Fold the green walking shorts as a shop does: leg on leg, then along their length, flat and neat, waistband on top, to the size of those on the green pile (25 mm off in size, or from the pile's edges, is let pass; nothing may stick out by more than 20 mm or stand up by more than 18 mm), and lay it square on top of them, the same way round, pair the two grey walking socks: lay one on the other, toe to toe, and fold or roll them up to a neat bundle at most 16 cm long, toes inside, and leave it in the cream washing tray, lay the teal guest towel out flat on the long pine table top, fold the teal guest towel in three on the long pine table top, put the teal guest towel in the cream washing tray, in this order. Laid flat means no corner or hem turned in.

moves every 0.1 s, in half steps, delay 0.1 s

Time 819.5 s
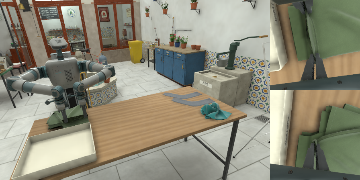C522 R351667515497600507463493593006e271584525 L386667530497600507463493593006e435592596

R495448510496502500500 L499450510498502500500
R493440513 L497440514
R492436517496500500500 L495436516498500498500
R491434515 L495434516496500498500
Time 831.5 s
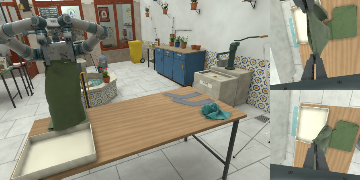C522 R358549498511595472466531589006e269500537 L394550511511595471466530589006e429510600

R522498428478500494500 L528500430481500492500
R524498428478500494500 L528500430481500492500
R524498428478500494500 L530500430481498490500
R525500426481500492500 L530500428481498490500e480512478
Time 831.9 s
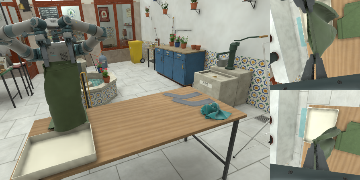C522 R362550486515592462467540585006e272502537 L398550500514592462468540586006e427512598

R525498426481500492500 L528500428481498492500e480512478
R520500430481500492500 L526502432481500492500
R515514449 L520516452
R506532472 L512532473
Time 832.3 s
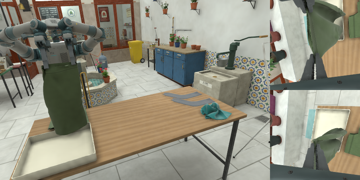C522 R366550476517588455468548582006e276505536 L402550490517588455469548582006e424513595

R501546490498500500500 L507546491498500498500
R496552498 L502552498
R496554500 L502554502
R496556500502502500500e505524492 L502556504502498500500
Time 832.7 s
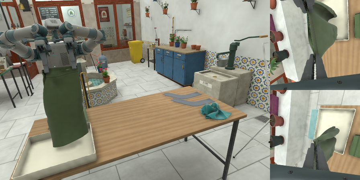C522 R368555471519585452469552580006e276508535 L404555484518586452470552580006e425517594

R496554500e509526491 L502558504
R494552503502502502500 L500556504504500500500
R491546513504500502500 L497548514504500500500
R486536521504500502500 L492538521504500500500
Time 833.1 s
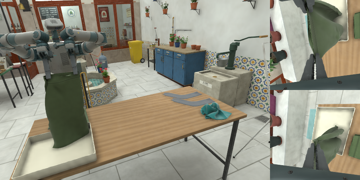C522 R368565471518586453469551581006e276512533 L404565484518586453469551581006e427522593

R486522519 L492522523
L494512518
R493502507
hold
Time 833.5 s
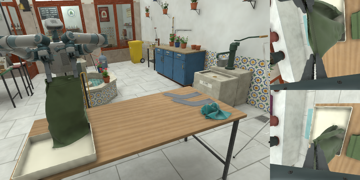C522 R367570473518587454469549581006e274513532 L403570487517587454469549581006e428524594

hold
hold
hold
hold
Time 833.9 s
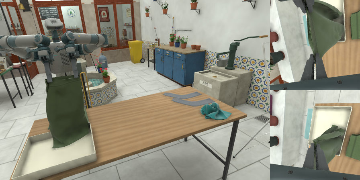C522 R367570473517587454469549582006e274513532 L403570487517587454469549582006e429524594

R491506513502500500500 L497506514502500500500e498500498
R488514523504500502500 L494516526504500500500
R483522533 L489524535506498501500
R483524535506500503500 L489526537506498501500
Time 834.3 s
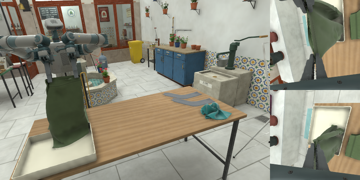C522 R367571475517588455469548582006e274514532 L402571488517588455469548582006e429524595

R481526536506500503500 L487528539508498503500
R481526536506500503500 L487528539508500503500
R481524538506500503500 L486526541508500503500
R480522542508500503500 L486522545508500503500
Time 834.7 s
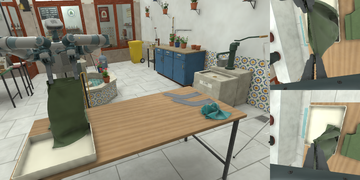C522 R365575479517589458468545583006e271514531 L401575493516589457468546583006e431525596

R478518544508502503500 L484518547508500503500
R478516546508502505500 L484516549508500503500
R478516546508502505500 L484516549508500501500
R478516546508500505500 L484516549508498501500e507500507
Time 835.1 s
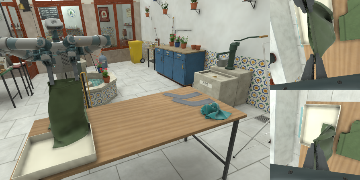C522 R362579487515591461468542585006e268514531 L398579500514591461468541585006e434527598

R478516546510500503500 L484516549510498503500
R478516546510500503500 L484516549510498503500
R478516546508500503500 L484516549510500503500
R478516546508500505500 L484516549510500503500
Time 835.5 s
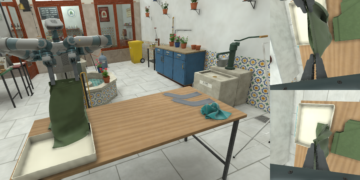C522 R360581493514593465467538586006e266514530 L396581506513593464467538586006e436526600

R478514546508500505500 L484516549510500503500
R478514548510500505500 L484516549510500503500
R478514548510500505500 L483516551510500501500
R475516552512500505500 L481516553512500503500
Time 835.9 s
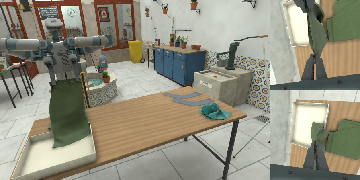C522 R357584501512594469466533588006e264515530 L393584514511595469466533588006e438527602

R475516554512502505500 L481516557512500503500
R475516556512502505500e494502499 L481516557514498503500
R475516554512500505500e494502499 L481516559514498503500e505502507
R475516554514500505500 L479516558514498503500
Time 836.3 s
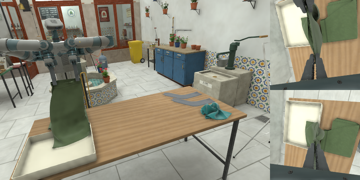C522 R354587509510596475466527590006e262515529 L390587522509596474466527590006e439528603

R473516556514500505500 L479516556514500503500
R473514556514500505500 L479516556514500503500
R475514556512500505500 L481516557514500505500
R477514552512500505500 L481516555512500505500
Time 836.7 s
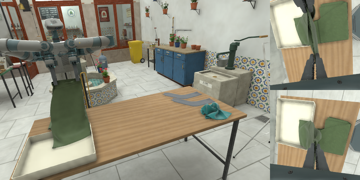C522 R351590517508598481465520591006e261515529 L386590531507598481465520592006e440528604

R482510541510500505500 L488510543510500503500
hold
R491502511
hold
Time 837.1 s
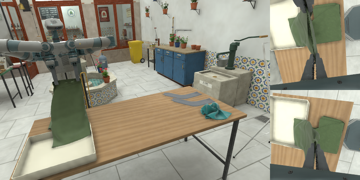C522 R348591524506599486465515592006e260516529 L384592537505599486465515592006e442530606

hold
hold
L500500504
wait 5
R491498507 L497502508
R487496515502500502500 L493504511502500500500
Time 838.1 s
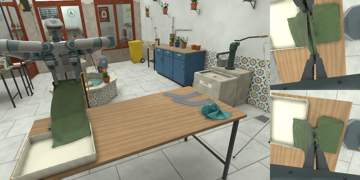C522 R348592524506599487465514592006e260516529 L384592538505599487465514593006e442530606

R484494519 L490506517504500500500
R482492521504500502500 L488508519
R482492522504500502500 L490508519506500501500
R482494524506500503500 L488510521
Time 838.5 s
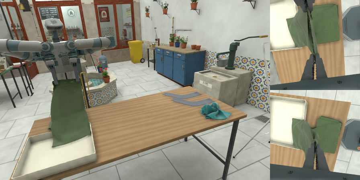C522 R347591526505599488464513593006e259516529 L383593539504599488465513593006e442530606

R481500530506500505500 L488510527508498501500
R479506536508502505500 L485514537508498501500
R478510542508502505500 L484514543510500503500e502506500
R476512546510500505500 L484516547510500503500e504506502
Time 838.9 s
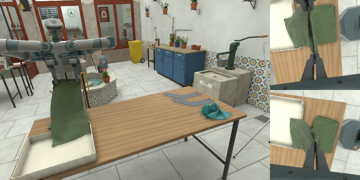C522 R345591530504600491464510593006e258515529 L381594543503600491465510593006e442531605

R478514548510500505500 L484516549512500503500e504506502
R476514548510500505500 L484518549512500501500
R476514546510500505500 L484518549512500501500
R476514546510500505500 L482516549512500503500
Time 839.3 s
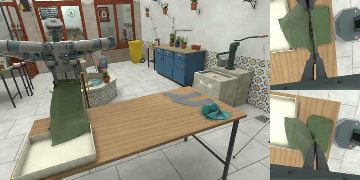C522 R342594537502600496464505593006e257516528 L378597549501600496465505593006e443532606

R476514546512500505500 L482516549510500503500
R478512544510500505500e496506498 L484514547510500503500
R483508533508500503500 L489512535508500501500
L494506522
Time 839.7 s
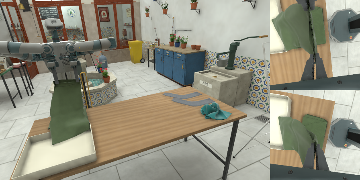C522 R339596544500600501464499593006e256518528 L375599556499600501465499594006e444533607

hold
hold
hold
hold
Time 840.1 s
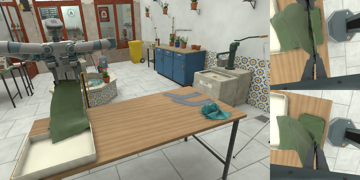C522 R338597546499600503464497593006e256518528 L374600558499600503465497594006e444534607

hold
hold
hold
hold
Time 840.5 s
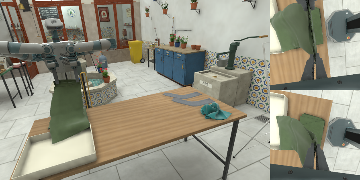C522 R338597546499600503464497593006e256518528 L374600558498600503465497594006e444534607

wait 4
R491504513502500502500 L497508514504500500500
R486512523506500503500 L492516523506500501500
R481518532508500505500 L489522533508500501500
R481520534510500505500 L487524535510500501500
R481520536510500505500 L487526535510500503500
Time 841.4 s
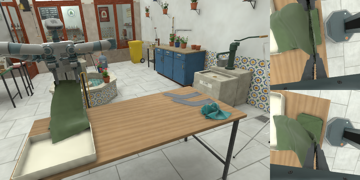C522 R337599549498600505464494593006e256519528 L373602561498600505465494593006e444535607

R481520536510500505500 L487526535510500503500
R479520538510500505500 L487526535510500503500
R481520536510500505500 L487526537510500501500
R481520536510500505500 L489524537510500501500
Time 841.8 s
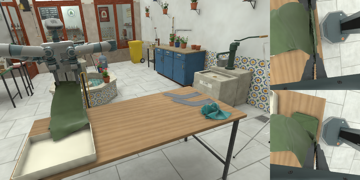C522 R334602554496599510465489593006e256522527 L371606566495599510465489593006e444538607

R483520537508500505500 L489524539510500501500
R483520537508500503500 L490522539510500501500e502512500
R483520537508500503500 L490522539510500501500
R483520537508500503500 L490522539510500501500
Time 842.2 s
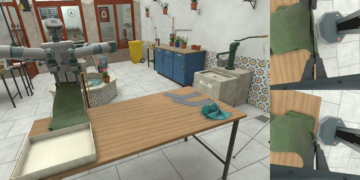C522 R333606560495599515465485592006e256524526 L369610571494599514465484592006e445541607

R483520537508500505500 L489522539508500501500
R483520537508500505500 L489522539508500501500
R485518537508500505500 L491522537508500501500
R488514527 L494516528
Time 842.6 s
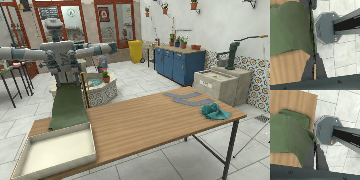C522 R331609565494598518465480592006e256527525 L367613577493598518465480592006e445543607

R490508517
hold
hold
R494498503
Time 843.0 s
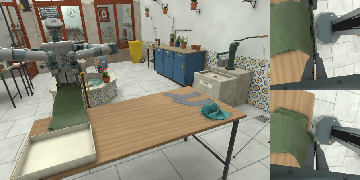C522 R330611567493598520466479591006e257529525 L366615579492598520465478591006e445544607

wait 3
R494488503e498490502 L502490504
R494478501 L502480504
R494470501 L501472506
R496466502 L501468506
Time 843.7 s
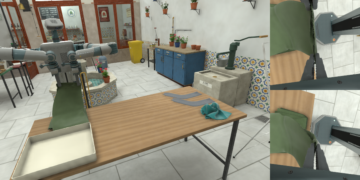C522 R330609567493598520466478591006e256527525 L366613579492598520465478591006e445544607

R496464502 L499468506500500498500
R496464504 L502466504
R494464503498498500500 L502466504
R494464501 L502466504500500498500
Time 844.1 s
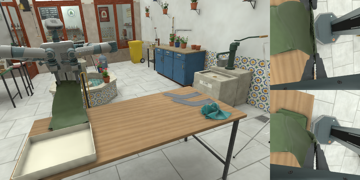C522 R330604567493598520466479591006e256524526 L366608579492598520465479591006e445541608

R494464501 L500468504
R494466501 L499468506
R496474502500500502500 L499476506500500498500
R496484502 L502486504
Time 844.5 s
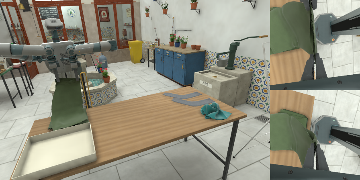C522 R330599567493598519465480591006e255521527 L366603579492598519465479591006e445538608

hold
hold
hold
hold
hold
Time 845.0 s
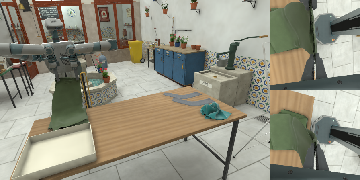C522 R330598567493598519465480591006e255520527 L366602579492598519465479591006e445537608

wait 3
R498502504 L503500508
R501506506 L507500511
R505512507 L509500515
R507512509 L511500515
R507514509 L511500515e507496511
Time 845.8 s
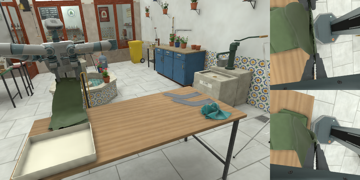C522 R331599568493598519465480591006e256521527 L367602580492598519465479591006e446537609

R507514509 L511500515
R507514507 L509500515
R507514507 L509500515
R507512509 L511500515
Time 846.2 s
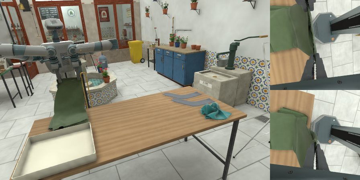C522 R332601569493598519465479591006e258522527 L369602582492598519465479591006e447536611

R509510511 L511502515
R509506513e518498502 L513502515
R509504513 L513504513
R509504513 L513504513
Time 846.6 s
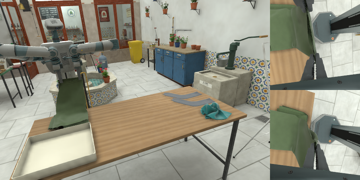C522 R335603570493598519465479591006e261523527 L371603584492598519465479591006e449537613

R507504513 L511504513
R505504510 L509502511
hold
hold
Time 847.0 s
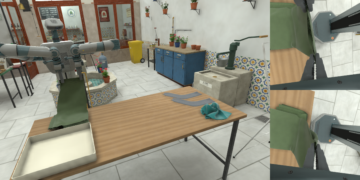C522 R336604571493598519465479591006e264523527 L372604585492598519465479591006e450537615

hold
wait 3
R499488490498500500500 L503488492498500498500
R502478478496500500500 L506478480496500498500
R505468468494500499500 L509468469494500497500
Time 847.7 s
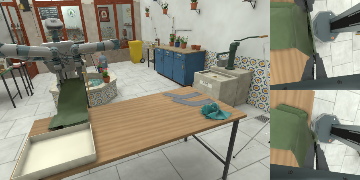C522 R337603571493598519465480591006e264523527 L373603585493598519465480591006e450537615

R505464464494500499500 L509466467494500497500
R505464464494500499500 L509464465494500495500
R507464464494500497500 L511464465
R507464464494500497500 L511464465494500495500
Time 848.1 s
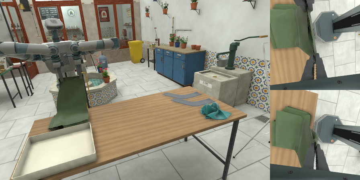C522 R338598565494599516465483592006e263520528 L374598579494599516465483592006e450534615

R507462464492500497500 L511464465494500497500
R507462463 L511464465494500497500
R507462464492500499500 L511464465494502497500
R507464463494500499500 L511464465494500495500
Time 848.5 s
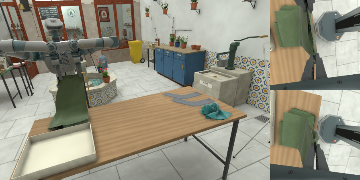C522 R340592559496599513465486593006e262517529 L376593573495599513464486592006e449532614

R507464463492500499500 L511464465494500495500
R507464463492500497500 L509464465494500495500
R505466464492500497500 L507466464492500495500e489480491
R503466464492500497500 L507468464492500495500e487476491
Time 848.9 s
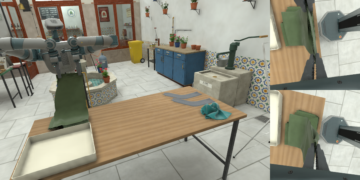C522 R342587554496599510465489593006e261514530 L378588568496599510464489593006e447529613

R501466464492500497500 L505468464492500495500
R501466462492500497500 L505468462492500497500
R501466462492500497500 L505468464492500497500
R501468462492500499500e499480508 L505468462492500495500
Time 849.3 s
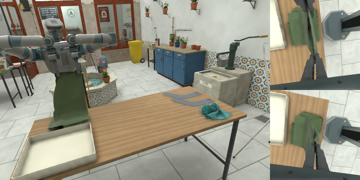C522 R343582547499600506465494593006e260512530 L379583561498600506464494593006e445525612

R503466462492500499500 L507468464492500495500
R503466464492500499500 L507468464492500495500
R501466466492500497500 L505470466
R494474473 L496478474494500497500
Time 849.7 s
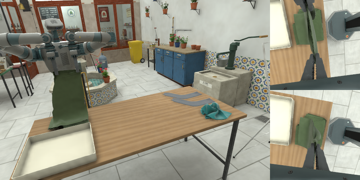C522 R344577541499600502465498594006e260508532 L380578555499600502464498593006e443523610

R486482481 L490488481
R479490488 L483494488
R477492492 L481498492
R476492494 L478498494500500498500
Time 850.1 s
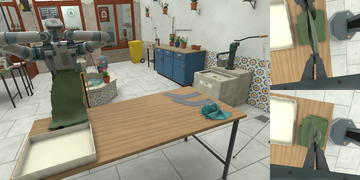C522 R343574538500600500465500594006e258507532 L379576552499600500464500593006e442521608

R476492494 L480498496
R482494496 L486500497
L492500499
hold
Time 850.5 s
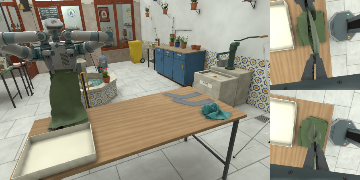C522 R340574537500600500465500594006e255507532 L376576551500600500464500593006e439521606

hold
hold
hold
hold
R499486488496500500500 L503486490496500498500
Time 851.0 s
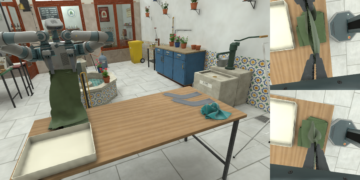C522 R340574537500600500465500594006e255507532 L376576550500600500464500593006e439521606

R504474476492500497500 L508474477494500497500
R509464465490500497500 L511462467492500495500
R510460461490500497500 L513458463490500495500
R510460459490500497500 L513458461490500495500
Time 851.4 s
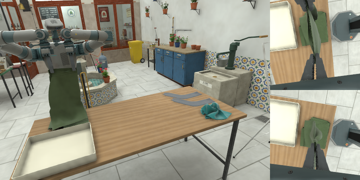C522 R341570533502600497465503593006e255506532 L377572547501600497464503593006e438520605

R510460459490500497500 L513458461490500495500
R512460459490500497500 L513458461490500495500e483476492
R512460459488500497500 L513456461490500495500
R512458459488500497500 L513456461488500495500
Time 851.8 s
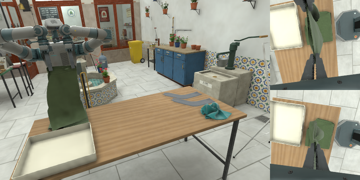C522 R343565527503600492465508593006e256504533 L379566540502600492464508593006e436517605

R512460457488500497500 L513458461488500495500
R512462453488500495500 L514460455489500493500
R511464447488500495500 L515462447489500493500
R509466441486500495500 L513464441489500493500
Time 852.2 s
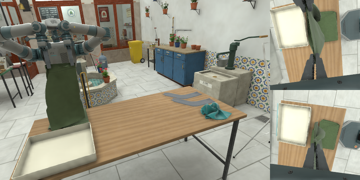C522 R345559520505599487465514593006e257502534 L381560533505599487465514593006e434513604

R509466439486500497500 L511464439486500495500
R510466437486500497500e513490507 L511464439486500495500
R509466439486500495500 L511464441486500495500
R509464439486500495500 L513464441486500495500
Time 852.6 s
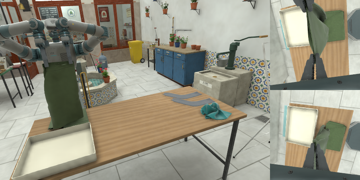C522 R347555511507598481465520592006e259501535 L383555525507598481465520592006e430511601

R509468439486500495500 L513464439486500495500
R514476435484500495500 L516474435485500493500e474490482
R518488431482500494500 L520486433485500493500
R520496430482500494500 L524494430483500492500
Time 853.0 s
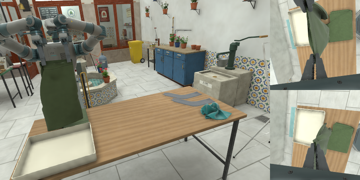C522 R350550500510596474466528590006e260499536 L386550514510596474466528590006e426509599

R522500428482500494500 L524498430483500492500
R522500428482500494500 L524500430481500492500
R522500428480500494500 L524500430481498492500
R522498430481500492500 L524500430481498492500
